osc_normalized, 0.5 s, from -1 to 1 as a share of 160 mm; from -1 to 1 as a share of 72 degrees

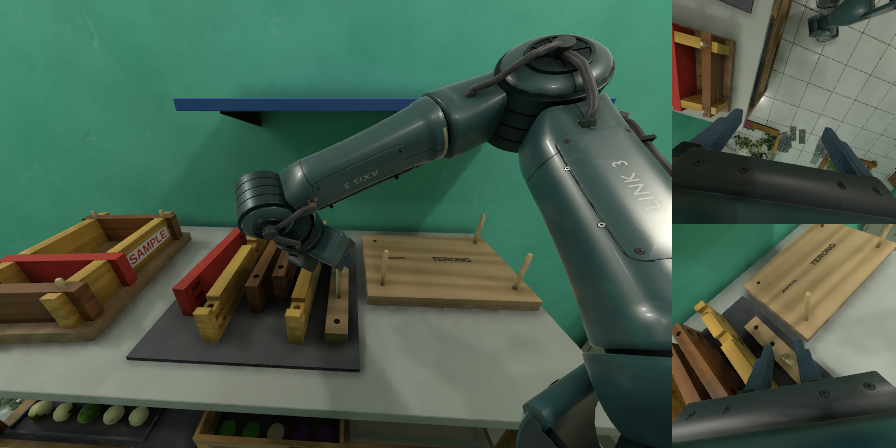R 440 -181 979, 33 -59 -74, -87 -49 0, 29. L 400 422 1156, 0 -1 -100, -94 34 0, 110. Base. Camera 113 -36 1240, 81 -34 -47, -39 -92 0

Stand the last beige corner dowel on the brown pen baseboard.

[0.001, 0.000, -0.174, 0.000, 0.000, 0.000, 1.00, 0.000, 0.000, 0.000, 0.000, 0.000, 0.000, -1.00, 0.000, 0.000, 0.000]
